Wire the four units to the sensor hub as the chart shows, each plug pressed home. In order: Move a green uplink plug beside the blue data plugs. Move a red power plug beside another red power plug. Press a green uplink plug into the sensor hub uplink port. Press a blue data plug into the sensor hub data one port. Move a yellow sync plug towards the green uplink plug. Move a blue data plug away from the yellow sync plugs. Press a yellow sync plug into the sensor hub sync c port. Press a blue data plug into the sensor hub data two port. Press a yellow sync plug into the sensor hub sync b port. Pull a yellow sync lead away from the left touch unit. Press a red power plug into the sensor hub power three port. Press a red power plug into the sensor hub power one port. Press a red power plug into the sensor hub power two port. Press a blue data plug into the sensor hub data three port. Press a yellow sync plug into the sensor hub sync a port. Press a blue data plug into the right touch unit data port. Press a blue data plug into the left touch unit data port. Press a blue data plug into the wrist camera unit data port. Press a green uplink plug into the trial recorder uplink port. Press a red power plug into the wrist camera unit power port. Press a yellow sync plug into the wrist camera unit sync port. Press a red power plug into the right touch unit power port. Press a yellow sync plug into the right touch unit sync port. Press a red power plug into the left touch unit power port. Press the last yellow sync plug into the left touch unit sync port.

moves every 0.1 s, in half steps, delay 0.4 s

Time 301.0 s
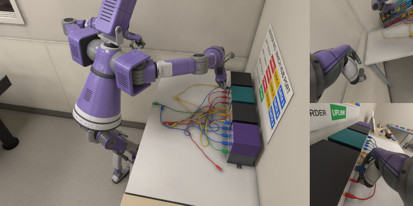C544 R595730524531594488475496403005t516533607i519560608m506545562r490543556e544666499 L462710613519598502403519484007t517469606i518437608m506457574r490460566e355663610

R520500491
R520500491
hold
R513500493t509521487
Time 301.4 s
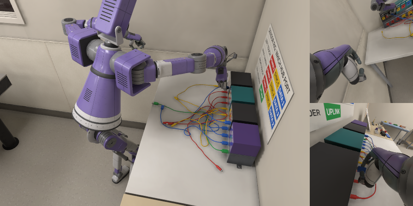C544 R596730524529594485464496407005t513533606i518561608m506545562r490543556e542668505 L461710613519598502403519484007t517469606i518437608m506457574r490460566e355663610

hold
Rt508522486i505478484
hold
hold
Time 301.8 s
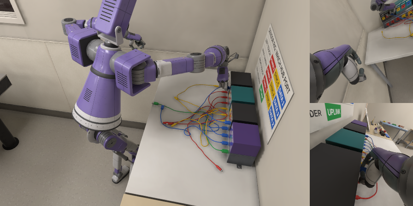C544 R597730524529594485463496407004t513534606i518561608m506545562r490543556e542669505 L461710613519598502403519484007t517469606i518437608m506457574r490460566e355663610

R503500494500502500500t504512494i502487493
R496500496t501500500i500499500
Rt500499500i500501500
R496500496t500498500i500502500
R494494497t500497500i500503500
R493486499499500499500t500497500i500503500
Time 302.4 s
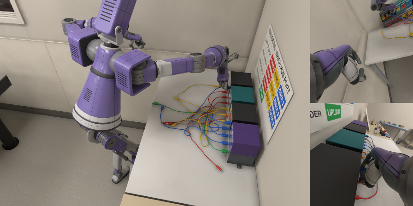C544 R598730524530594485463497407004t512533606i518561609m506545562r490543556e542669505 L462710613519598502403519484007t517469606i518437608m506457574r490460566e355663610

R484472501499500496500t500496500i500503500e507474482
R472460506500500494500t500497499e510458476
R456450510503500494500t502499500i500502500m500499504r500499504e510444467
R445450513503500494500t504501500i500501499m500498507r500499505e507442470
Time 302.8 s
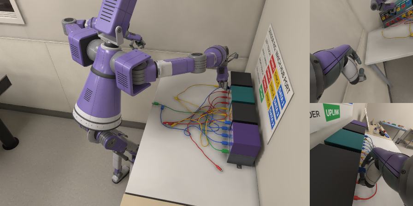C544 R597729523530594484463496407009t512530607i518563609m506545562r490543556e543668504 L462711613519598502403519484007t517469606i518437608m506457574r490460566e355663610

R445456510m500499508r500499505e503448477
R455468509501502499500m500499507r500499505e500464483
R475484506501502499500t502500500m500500505r500499505
R490494501r500499504
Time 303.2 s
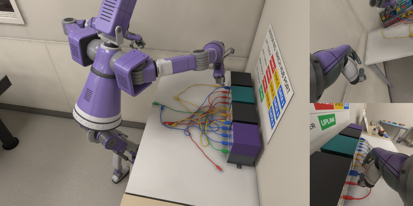C544 R590721525534593485463498407013t513527606i518566609m506545564r490542558e544660499 L462710613519598502403519484007t517469606i518437608m506457574r490460566e355663610

Rm500500502
hold
hold
hold
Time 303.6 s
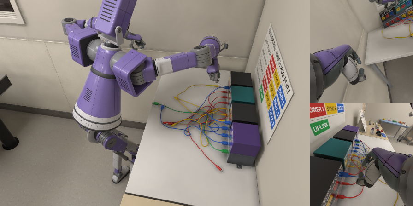C544 R582715527536592486463500407011t517528606i518566608m506543573r490541565e545652495 L462711613519598502403519484007t517469606i518437608m506457574r490460566e355664610

R500500503
hold
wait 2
B499499497
B495498487
